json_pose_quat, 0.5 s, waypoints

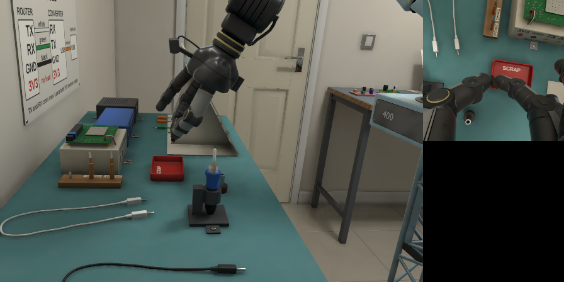R 643 -74 982, 47 -10 -88, 1 -99 12, 2, tips 0 -15 175, 30 94 176, 0 11 177, -30 95 176. Camera 717 628 1186, -19 -93 -31, -98 18 6
{"arm": {"position": [0.643, -0.074, 0.982], "rotation": [0.055, 0.969, 0.019, 0.240], "gripper": 0.002, "thumb": [0.000, -0.015, 0.175], "index": [0.030, 0.094, 0.176], "middle": [0.000, 0.011, 0.177], "ring": [-0.030, 0.095, 0.176]}}

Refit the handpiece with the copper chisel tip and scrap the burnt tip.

{"arm": {"position": [0.668, -0.139, 0.933], "rotation": [0.068, 0.954, -0.005, 0.292], "gripper": 0.000, "thumb": [0.000, 0.001, 0.168], "middle": [0.000, -0.013, 0.165]}}
